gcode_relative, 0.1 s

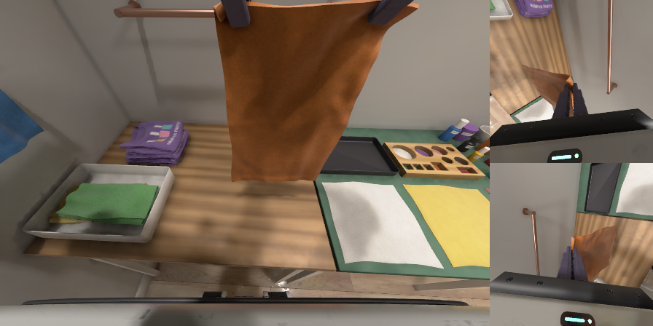R 418 -167 1249, 68 7 -73, -74 9 -67, 3. L 419 8 1249, 64 -24 -73, 74 -10 67, 8. Base. Head 0 50. Camera 147 0 1279, 64 0 -77, 0 -100 0

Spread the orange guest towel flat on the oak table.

T1 G91 G1 X3.5 Y2.0 Z-1.1 A-0.1 B-0.3 C0.2 S0.0
T2 G91 G1 X3.5 Y2.0 Z-1.1 A0.0 B-0.2 C0.2 S6.8
